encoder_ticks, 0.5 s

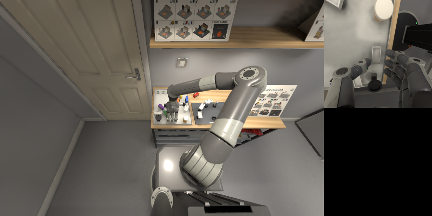R joints 42 64 62 121 130 -68 81, 459 71 79, -16 0 -99, -99 -2 16, 37, tips 0 -31 176, 30 29 178, 0 29 178, -30 29 178. Torso joints 880. Base. Camera 10 156 896, 55 -1 -84, -1 -100 0
2530,2781,2755,3422,3524,1270,2965,37,0,-31,176,30,29,178,0,29,178,-30,29,178,880,0,0,2048

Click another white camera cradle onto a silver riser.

2517,2815,2728,3410,3481,1285,2979,38,0,-32,176,30,29,178,0,29,178,-30,29,178,881,0,0,2048
